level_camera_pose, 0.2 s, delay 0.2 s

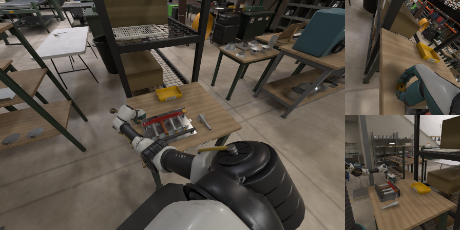R -233 665 557, 0 100 0, 21 0 98, 19, tips 15 30 124, 24 64 125, 7 64 125, -10 42 56, -22 42 51. Base. Head -42 47. Camera 682, 0 73 68, 100 0 0
R442666389500600500521500598019t500500500i500500500m500500500r500500500l500500500 B500500500 E500500

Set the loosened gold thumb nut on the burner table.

R442666389500600500521500598023t500497500i500503500m500504500r500499500l501499501
